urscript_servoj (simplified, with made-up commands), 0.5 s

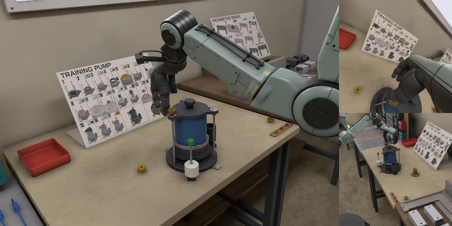R joints -20 4 113 -21 -86 32, 567 119 204, 0 0 -100, 96 -29 0, 40, tips 26 25 149, 31 84 150, 8 84 149, -13 49 80. Torso joints 820. Base. Camera -97 508 516, 78 -48 -40, -55 -84 -6
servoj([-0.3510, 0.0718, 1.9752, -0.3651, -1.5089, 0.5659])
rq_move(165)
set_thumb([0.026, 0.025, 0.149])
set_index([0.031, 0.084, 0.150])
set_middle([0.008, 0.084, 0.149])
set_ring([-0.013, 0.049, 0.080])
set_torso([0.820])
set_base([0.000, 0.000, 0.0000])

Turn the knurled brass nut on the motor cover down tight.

servoj([-0.2990, 0.0289, 2.0254, -0.3392, -1.4972, 0.5171])
rq_move(181)
set_thumb([0.016, 0.031, 0.148])
set_middle([0.008, 0.085, 0.149])
set_ring([-0.014, 0.049, 0.079])
set_base([0.000, 0.000, -0.0006])
